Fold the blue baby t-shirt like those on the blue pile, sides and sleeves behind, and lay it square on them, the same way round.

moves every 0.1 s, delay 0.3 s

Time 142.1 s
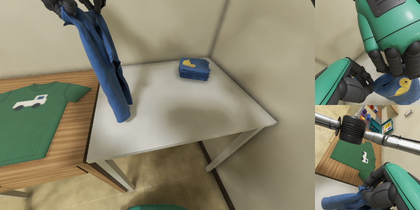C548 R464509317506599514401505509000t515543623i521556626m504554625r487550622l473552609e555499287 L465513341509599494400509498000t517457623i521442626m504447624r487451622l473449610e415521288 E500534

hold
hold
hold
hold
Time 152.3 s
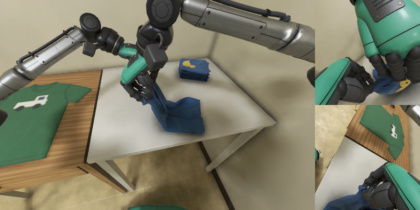C547 R491564316527596511404527508000t515542623i521556626m504554625r487550622l473552609e581525292 L494566341532595495405532498000t517457623i521442626m504447624r487451622l473449610e406548282 E500534

R481516500501500499500 L482516500500500499500e490504492
R482517500500500499500 L483515500
R482517500500500498500e481502504 L482516500500500499500
R482516499 L482515500
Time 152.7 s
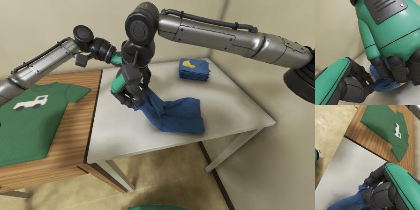C548 R484571316530595511405529508000t515542623i521556626m504554625r487550622l473552609e573527294 L487573341533594495406533498000t517457623i521442626m504447624r487451622l473449610e402551278 E500534

R482516499t501507497i499493497 L482516499500500499500
R482516500500500499500t501506498 L483515499
R481517500500500498500 L482516500500500499500
R481516500i499494498 L482516500
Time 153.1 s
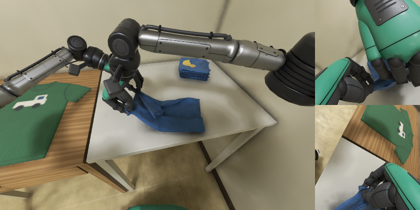C548 R476578316532594511405531508000t515542623i521556626m504554625r487550622l473552609e566529295 L479579341535594495406535498000t517456623i521442626m504447624r487451622l473449610e399553275 E500534

R481516499500500499500 L482516500500500499500
R482517499500500499500 L482515500500500499500
R483516499500499499500 L484514500
R489509500 L490509500
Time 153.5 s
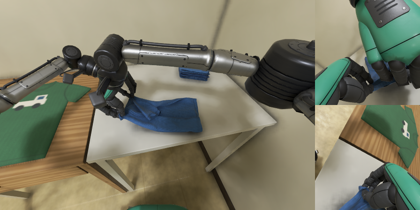C548 R469584316534594511406533508000t515543623i521556626m504554625r487550622l473552609e557532296 L473585341536593495407536498000t517456623i521442626m504447624r487451622l473449610e397555271 E500534

R496503500 L496503500
L500500499500500500500
hold
hold
